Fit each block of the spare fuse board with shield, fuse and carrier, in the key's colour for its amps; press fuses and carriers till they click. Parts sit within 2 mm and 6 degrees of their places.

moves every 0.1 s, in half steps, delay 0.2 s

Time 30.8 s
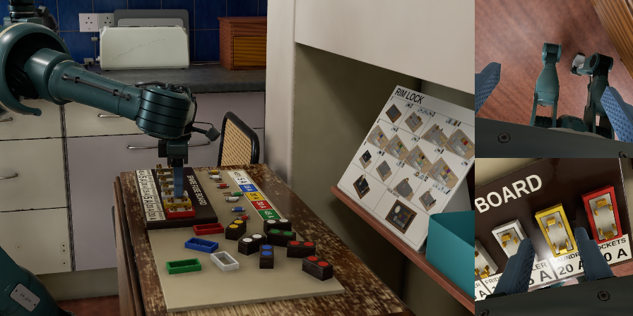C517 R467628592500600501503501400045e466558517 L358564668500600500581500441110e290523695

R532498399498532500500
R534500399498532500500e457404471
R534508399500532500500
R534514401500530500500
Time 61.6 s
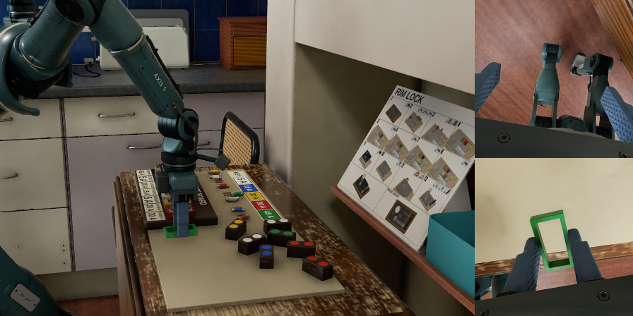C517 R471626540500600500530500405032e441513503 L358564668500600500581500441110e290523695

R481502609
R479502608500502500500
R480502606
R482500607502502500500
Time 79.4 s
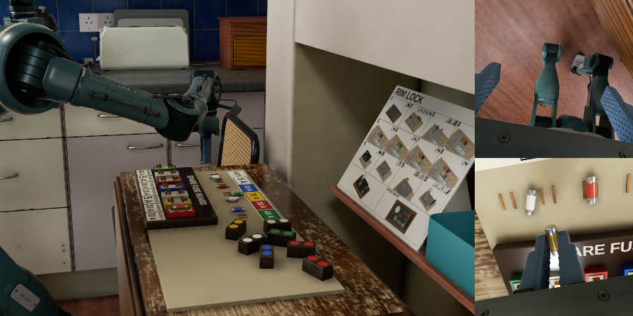C517 R477626650501600501532501405011e468580575 L358564668500600499581500441110e290523695

R478502399498506502500
R478502399498506500500
R478500399
R478500399500504502500
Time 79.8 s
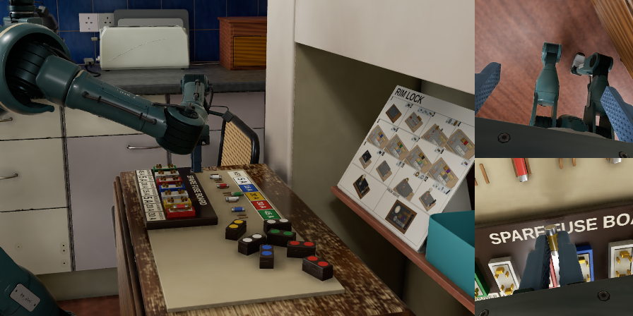C517 R472626629501600501528501404011e471580554 L358564668500600499581500441110e290523695

R477502401500506502500
R479502403500506502500
R480504411500504502500
R483506425500504502500
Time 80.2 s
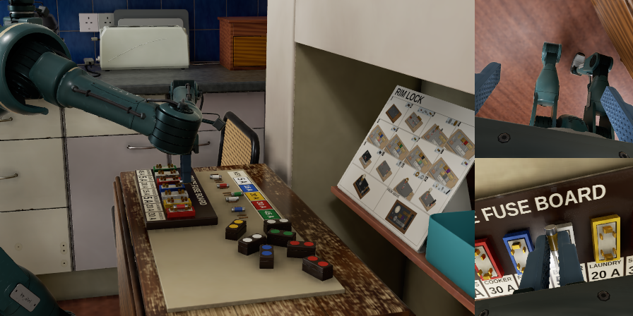C517 R467627608500600501524501403011e469572532 L358564668500600499581500441110e290523695

R488506450
R495504473498502500500
R499504490
hold
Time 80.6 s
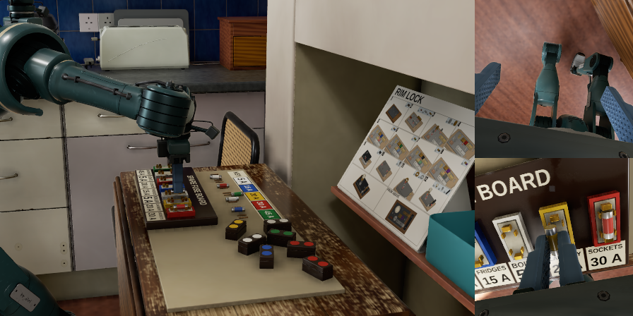C517 R465628596500600501522501402011e467563521 L358564668500600500581500441110e290523695

R500500500
hold
R500500500
R500506500
R500512500
R498514500
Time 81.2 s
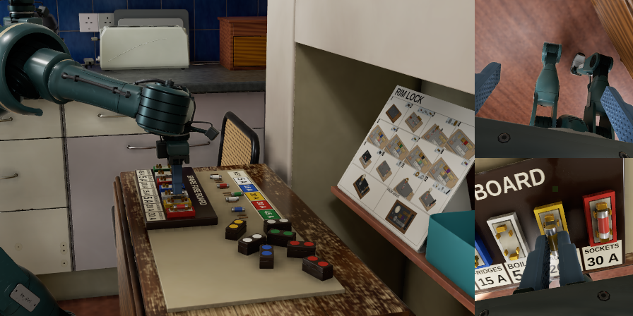C517 R465628596500600501522501402011e467563521 L358564668500600500581500441110e290523695

R500514500
R500510500
hold
hold
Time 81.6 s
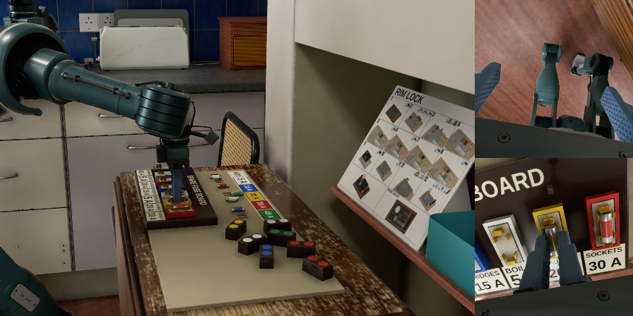C517 R464630596500600501522501402011e467564521 L358564668500600500581500441110e290523695

R500504500500500500507
hold
hold
hold
R500498500
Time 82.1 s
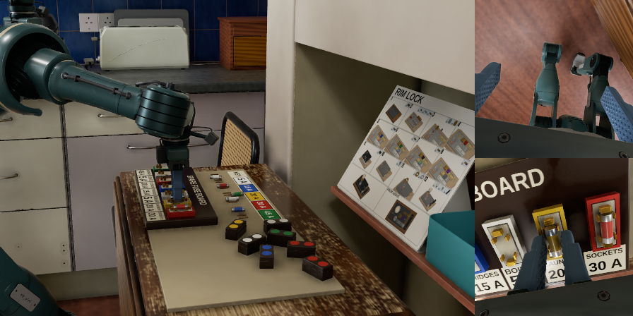C517 R464631596500600501522501403018e467564521 L358564668500600500581500441110e290523695

R500488500
R500480500500500500482
R500484500
hold
hold
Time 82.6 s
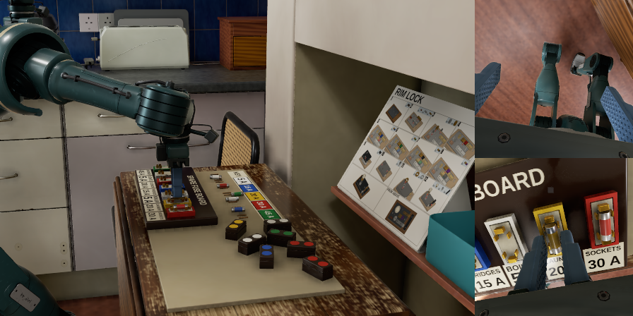C517 R464628596500600501522501403008e467563521 L358564668500600500581500441110e290523695

hold
R500506500
R502510500
R500516500
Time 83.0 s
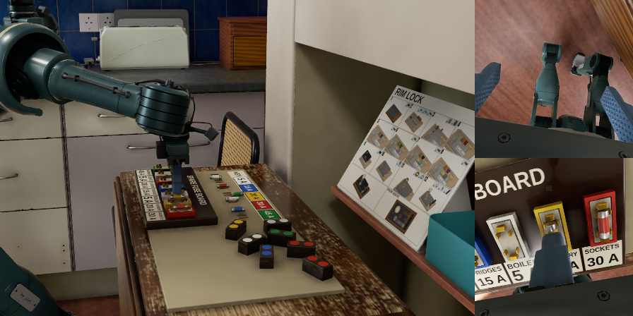C517 R464628596500600501522501403000e467563521 L358564668500600500581500441110e290523695

R500518500
R500526500
R500530500
R500528500
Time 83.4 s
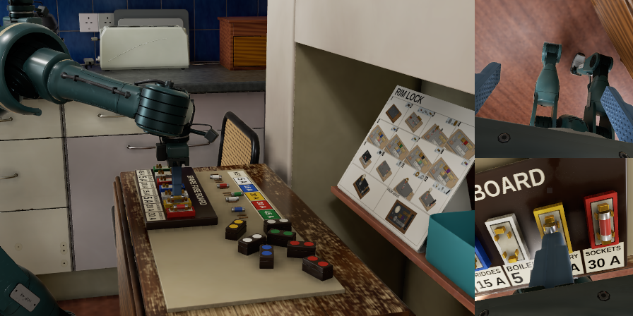C517 R464629596501600501522501403000e467563521 L358564667500600500581500441110e290523695

hold
hold
R500512500
R502500500
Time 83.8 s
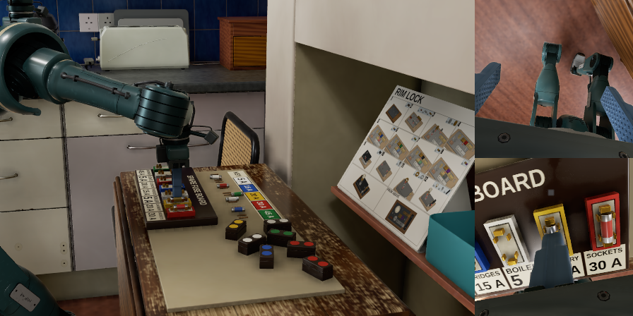C517 R465630596501600501522501403000e467564521 L358564667500600500581500441110e290523695

R511486507
R528474519502498500524
R552480538
R574496553e514536552
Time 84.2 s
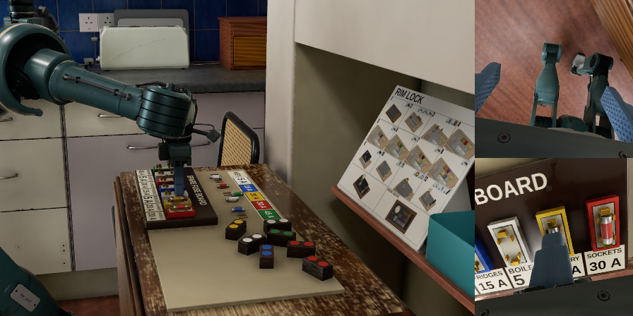C517 R467628598500600501523501403000e467565522 L358564668500600500581500441110e290523695

R586510560
R589516563
R584526558
R574532553
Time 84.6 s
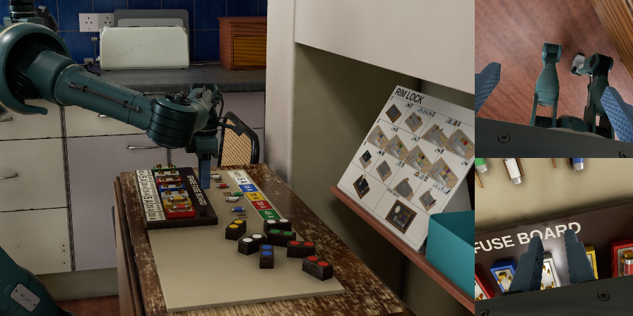C517 R485629610499600501523501403024e470573535 L358564668500600500581500441110e290523695

R552528536498498498500
R530518520
R513510508
R504504502
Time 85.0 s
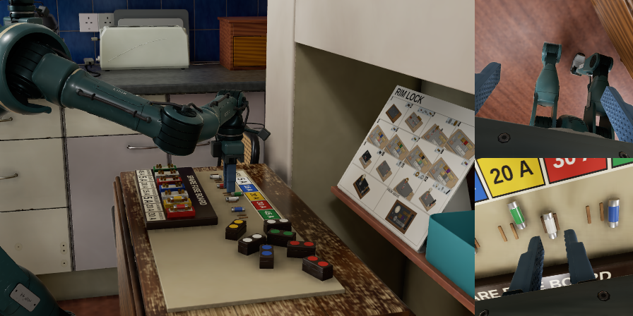C517 R496634618499600500524500403024e471578547 L358564668500600500581500441110e290523695

hold
hold
R500512500
R500524500502502500500
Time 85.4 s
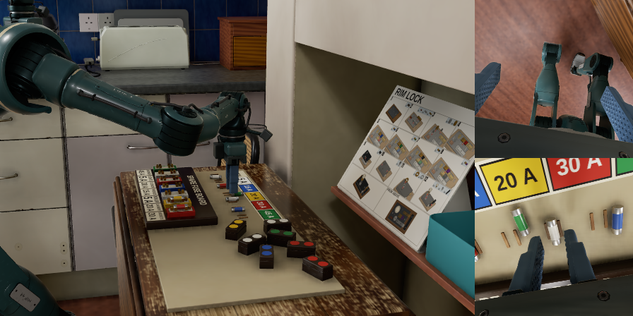C517 R497634618500600500524500403024e471579547 L358564668500600500581500441110e290523695

R500524500
R500518500
R500514500
R500510500
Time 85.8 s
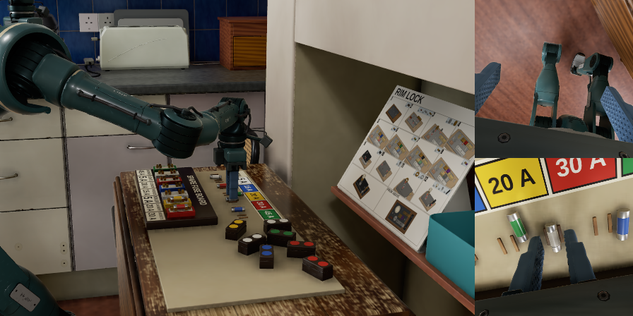C517 R497639618500600501523501403024e470580547 L358564668500600500581500441110e290523695

hold
R500502500
R500502500500500500485
hold
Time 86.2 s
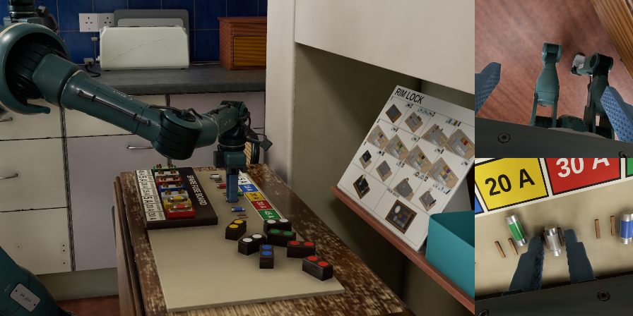C517 R496640618500600501523501403024e470581547 L358564668500600500581500441110e290523695

hold
hold
hold
hold
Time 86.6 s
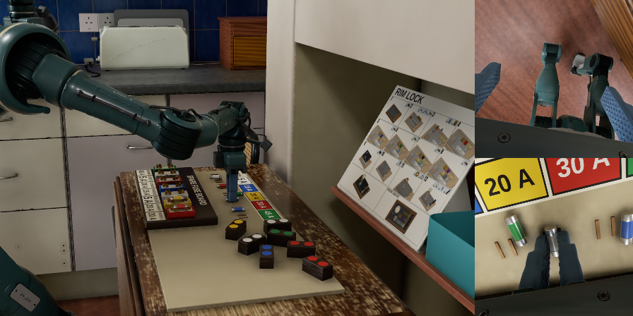C517 R496640618500600501523501403011e470581547 L358564668500600500581500441110e290523695

R500486500500500500497
R498472498
R488452497
R471442493
R443448487
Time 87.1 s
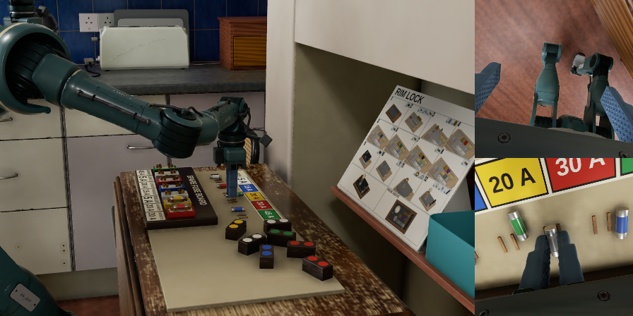C517 R496635618500600501523501403011e471579546 L358564668500600500581500441110e290523695

R420464481
R404484475e496486461
R398496474e496486465
R402506477
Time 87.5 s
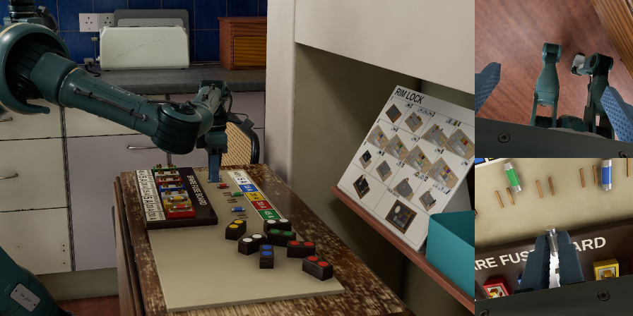C517 R480626614500600501523501403011e471575539 L358564668500600500581500441110e290523695

R414510480500502502500
R443508485
R471506493
R488504497
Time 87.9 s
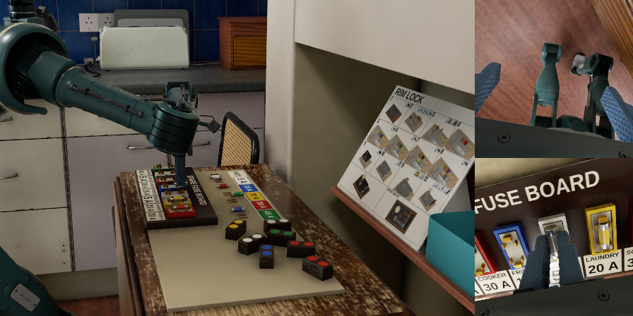C517 R463627610500600501522501403011e469574534 L358564668500600500581500441110e290523695

hold
hold
hold
R500506500
R500510502498500500500
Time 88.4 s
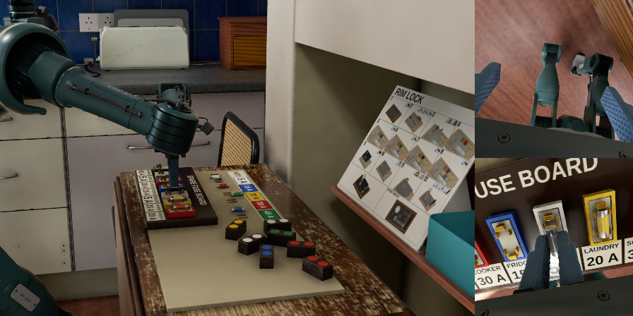C517 R461628609500600501522501403011e469575534 L358564668500600500581500441110e290523695

R500514502
R502514500
R500510498
hold
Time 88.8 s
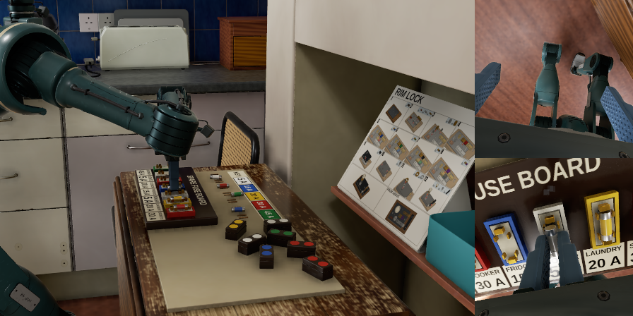C517 R461631610500600500522500402011e469576534 L358564668500600500581500441110e290523695

hold
R500502500500500500507
hold
hold
hold
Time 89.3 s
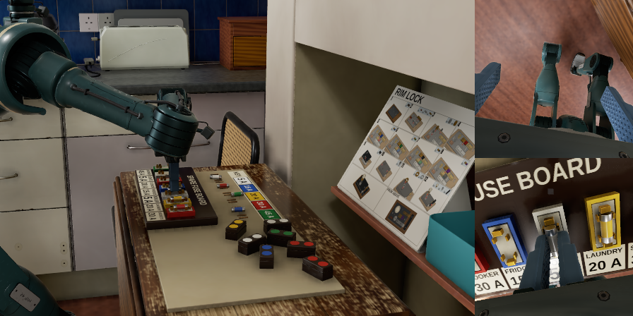C517 R461631610500600500522500403017e469576534 L358564668500600500581500441110e290523695

R500494500
R500484500
R502482500500500500483
R502490500
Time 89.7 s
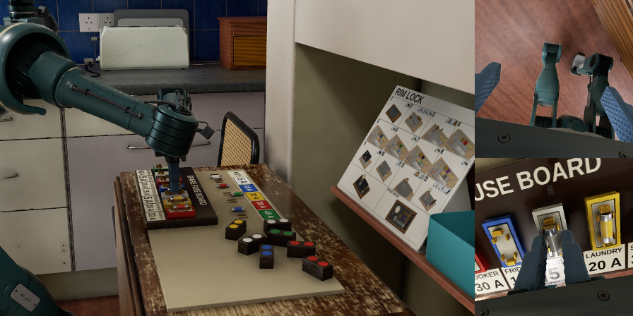C517 R461629610500600500522500403018e469575534 L358564668500600500581500441110e290523695

hold
R500500500
hold
hold
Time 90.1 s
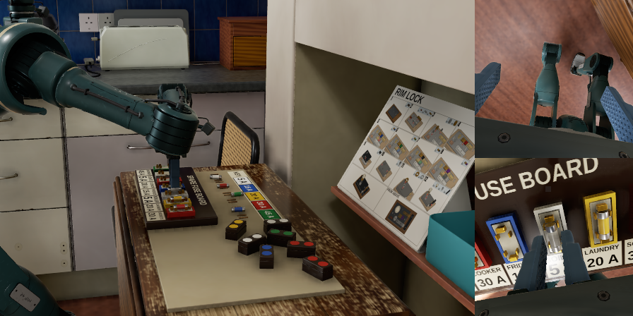C517 R462628610500600500522500403016e469575534 L358564668500600500581500441110e290523695

hold
hold
R500502500
R500506500
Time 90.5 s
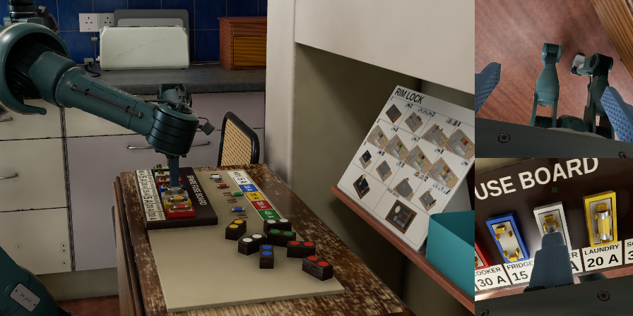C517 R462628610500600500522500403000e469575534 L358564668500600500581500441110e290523695

R500512500
R500516500
R500524500
R500530500
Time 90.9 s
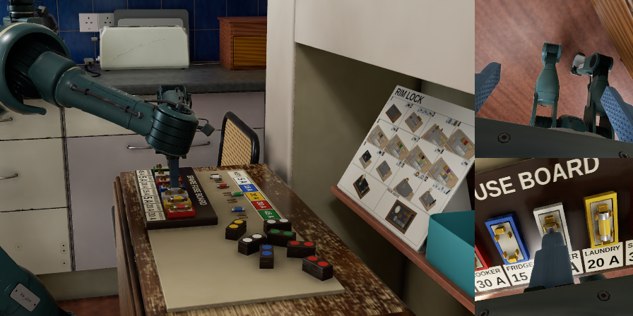C517 R462629610500600501522501403000e469575534 L358564667500600500581500441110e290523695

R500532500
hold
hold
hold
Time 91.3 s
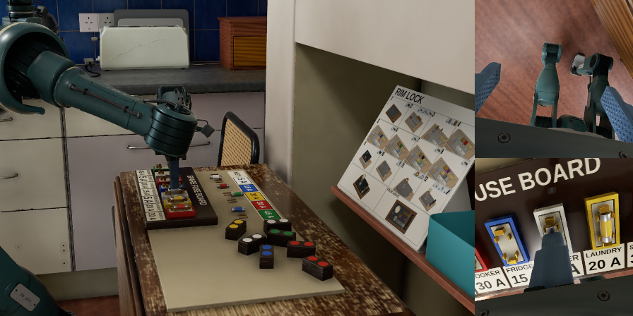C517 R462630610500600501522501403000e469576534 L358564667500600500581500441110e290523695

hold
hold
hold
R500516500
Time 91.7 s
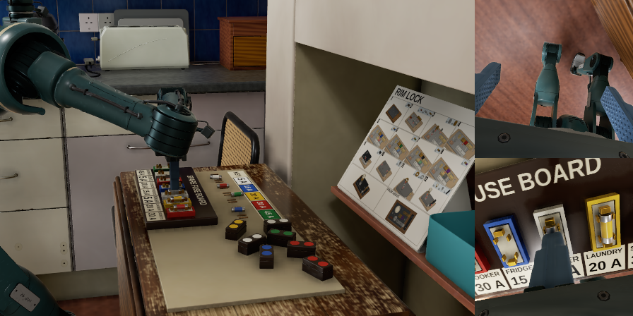C517 R462630610500600501522500403000e469576535 L358564667500600500581500441110e290523695

R500506498
R506490497
R519478494500500500524
R541478491
R564490485500502500500
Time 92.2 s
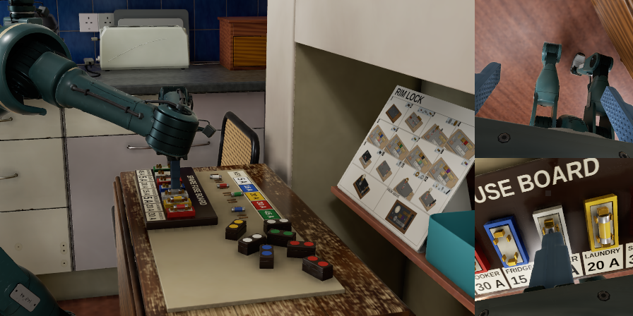C517 R463628609500600500522500403002e469575534 L358564668500600500581500441110e290523695

R583500479500504500500
R591506478
R595514477500502500500
R593522479502502498500
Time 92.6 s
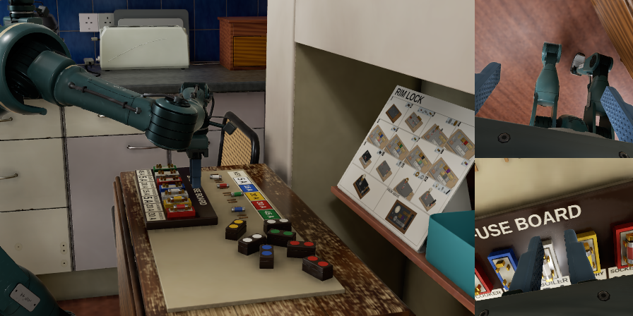C517 R480627605500600500521500402024e469571531 L358564668500600500581500441110e290523695

R583526479500502498500
R569528482500502498500
R546522489500502500500
R523514495
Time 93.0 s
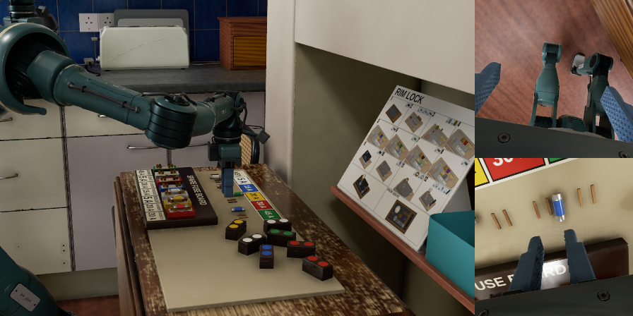C517 R497633601500600500519500402024e469571531 L358564668500600500581500441110e290523695

R508506499
hold
hold
hold
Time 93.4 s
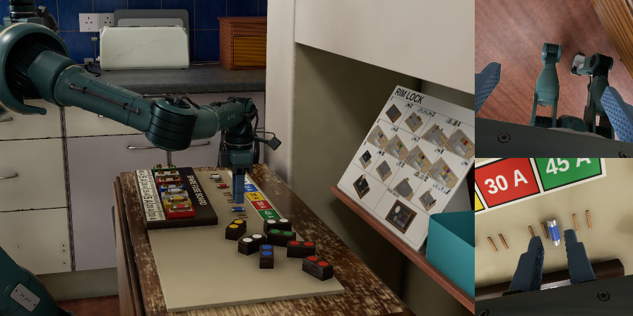C517 R500635600500600501519501402024e469572532 L358564668500600500581500441110e290523695

R500512500
R500522500
R498524500
R500518500
R500514500
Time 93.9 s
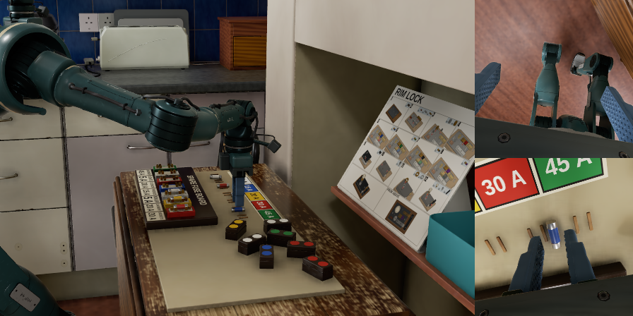C517 R500637600500600500519500402024e469573532 L358564668500600500581500441110e290523695

R500510500
R500506500
hold
hold
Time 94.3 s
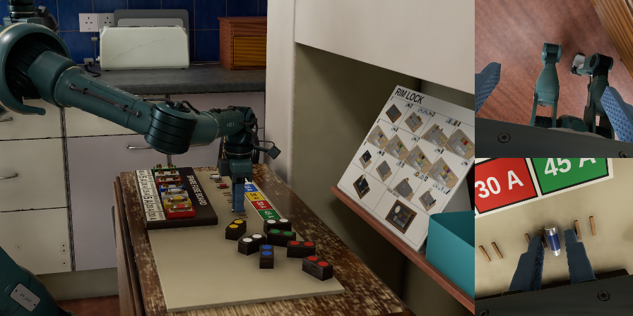C517 R500640600500600500519500402024e469574532 L358564668500600500581500441110e290523695

R500500500500500498485
hold
R500500500500500500500
hold
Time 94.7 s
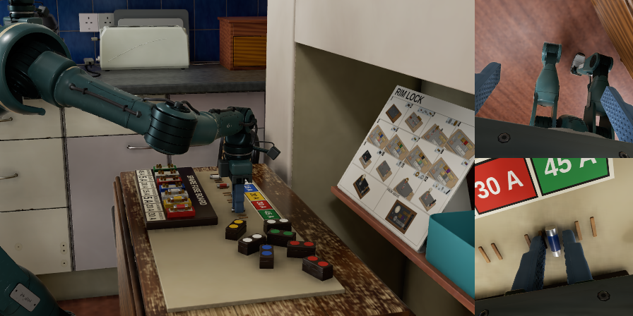C517 R500640600501600501519500402012e469574532 L358564668500600500581500441110e290523695

hold
R500500500500500500497
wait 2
R500488500
R496474502
R483454510
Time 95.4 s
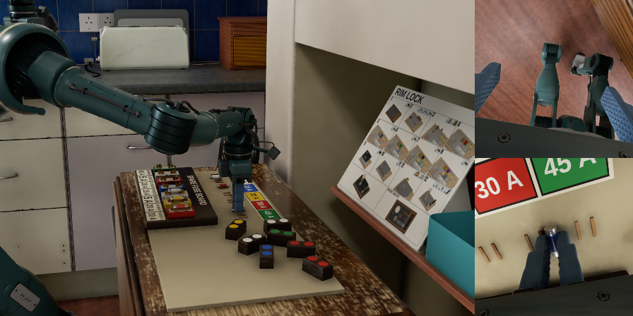C517 R500640600500600500519500402011e469574532 L358564668500600500581500441110e290523695

R466440518
R442444531500498500500e507486509
R422458543
R412478548500498502500
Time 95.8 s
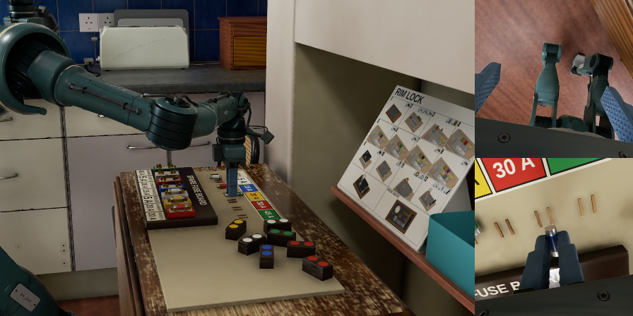C517 R493628604501600501519501402011e470571532 L358564668500600500581500441110e290523695

R410494550500498502500
R407502552
R410504550500498500500
R418508545500496500500
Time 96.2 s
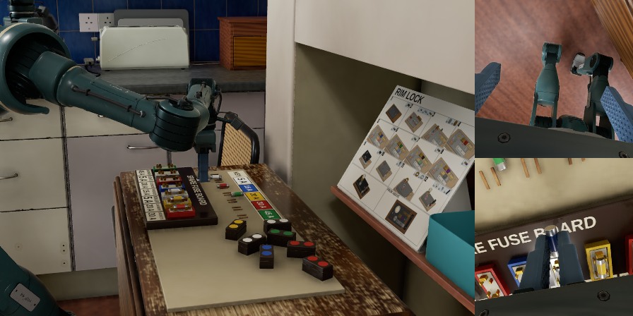C517 R474626615500600501521501402011e471576539 L358564668500600500581500441110e290523695

R431510538
R453510527
R474508513
R489506505
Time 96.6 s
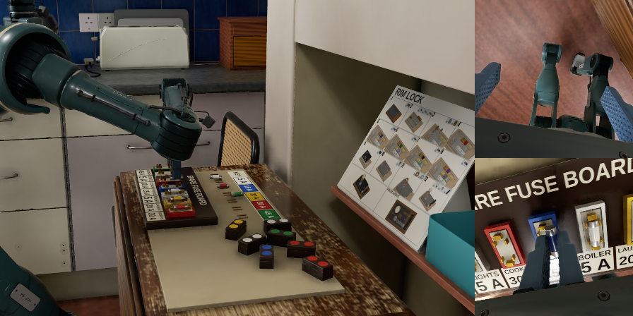C517 R459627623500600501522500402011e470582548 L358564668500600500581500441110e290523695

hold
hold
hold
R502504500
R502510500
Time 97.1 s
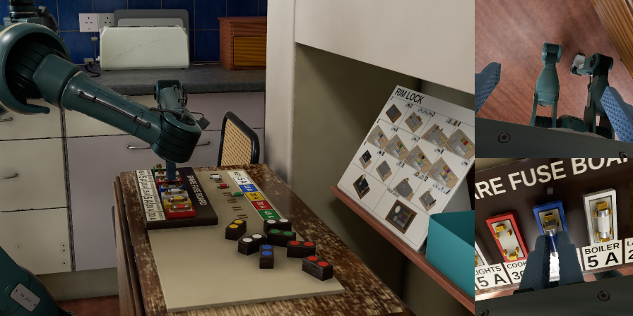C517 R458628623500600501522501403011e469583549 L358564668500600500581500441110e290523695

R500514500
R500514500
R500510500
hold
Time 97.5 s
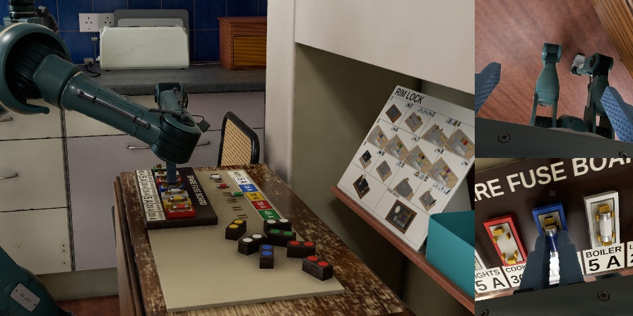C517 R458630623500600501522501403011e469583549 L358564668500600500581500441110e290523695

hold
R500504500500500500507
hold
hold
hold
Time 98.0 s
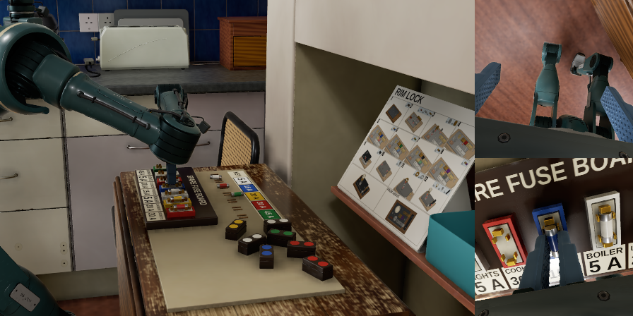C517 R458631623500600501522501403018e469584549 L358564668500600500581500441110e290523695

R500494500
R502482500
R502480500500500500482
hold
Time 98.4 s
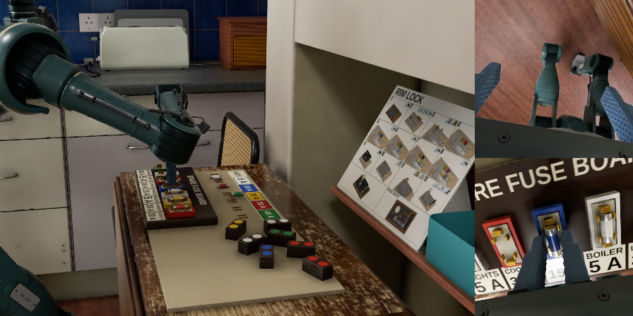C517 R458629624500600501522501403018e469583549 L358564668500600500581500441110e290523695

R500498500
hold
R500502500
R500506500
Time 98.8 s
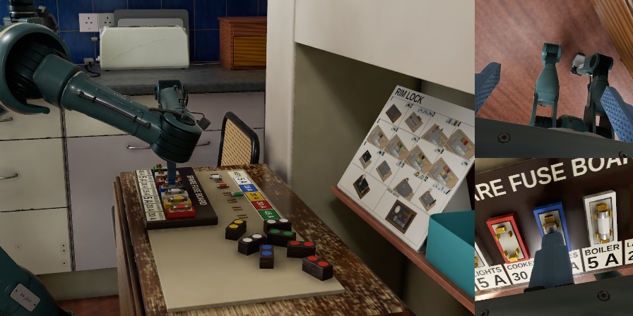C517 R459628623500600501522501403000e469583549 L358564668500600500581500441110e290523695

R500512500
R500518500
R500524500
R500530500
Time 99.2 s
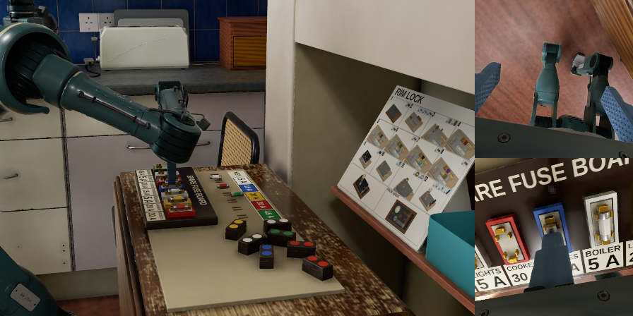C517 R459629624500600501522501402000e469583549 L358564667500600500581500441110e290523695

R500532500
hold
hold
R498512500
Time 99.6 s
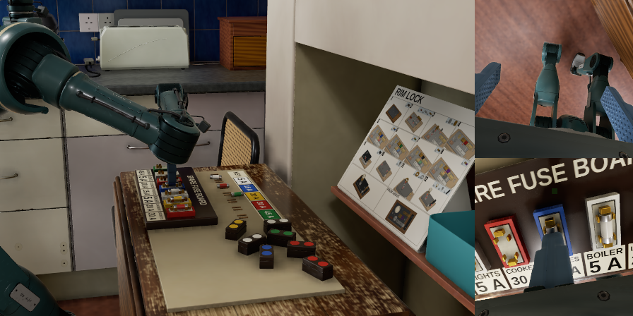C517 R459630624500600501522501402000e469583549 L358564667500600500581500441110e290523695

R500500500
R511486507
R526476519500500500524
R550480536
R573494551
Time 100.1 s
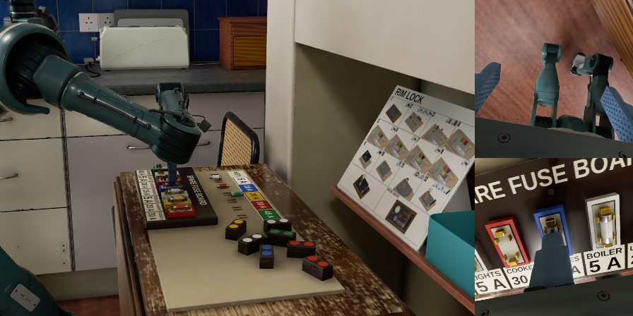C517 R460628625500600501522500402000e470583551 L358564668500600500581500441110e290523695

R588508559e504492555
R590518561500498500500
R586526558
R575532551
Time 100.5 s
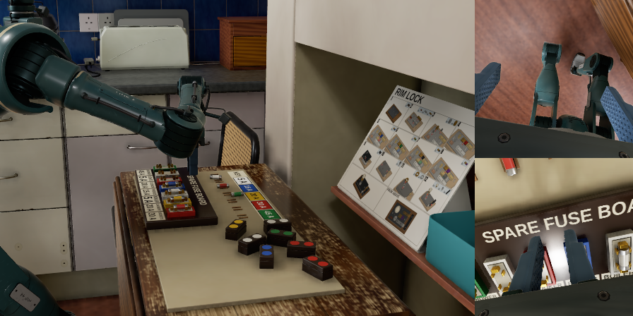C517 R476628635500600500522500403024e470582563 L358564668500600500581500441110e290523695

R552528534
R528518517
R511508507
hold
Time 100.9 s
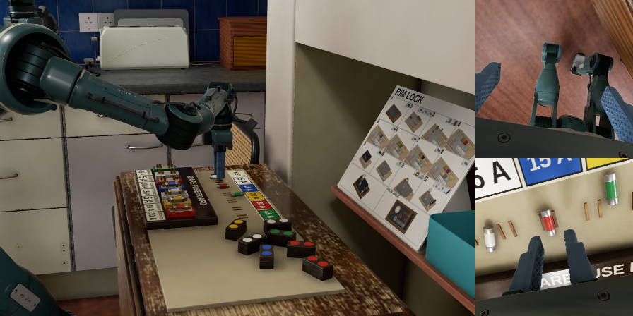C517 R489634644499600500523500403024e469582572 L358564668500600500581500441110e290523695

hold
hold
R502512500
R502524500
